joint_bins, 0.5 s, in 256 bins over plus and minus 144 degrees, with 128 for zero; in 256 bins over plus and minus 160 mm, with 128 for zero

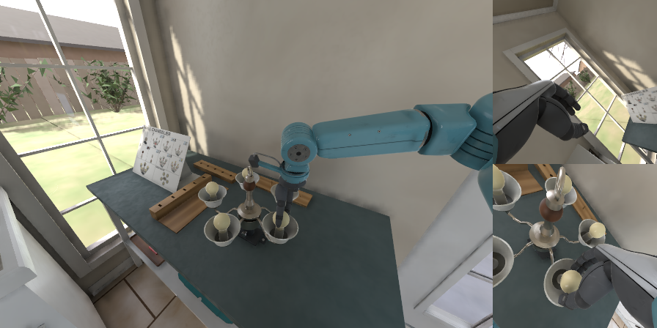R joints 136 47 -121 114 98 -80 102, 475 -220 193, -32 28 -91, 68 -60 -42, 53, tips 15 12 124, 21 80 125, 3 81 126. L joints 154 43 -62 39 70 -88 -7, 534 472 699, 57 0 -82, -82 0 -57, 30, tips 16 -24 124, 21 -69 125, 4 -69 125. Torso joints 214. Base. Head -18 28. Camera 195 -28 535, 83 -28 -48, -31 -95 0

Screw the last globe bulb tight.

123 130 134 125 130 134 73 141 128 128 128 128 128 128 129 128 128 128 128 128 129 128 128 128 79 128 128 128 128 128 128 128 128 128 129 128 128 128 128 128
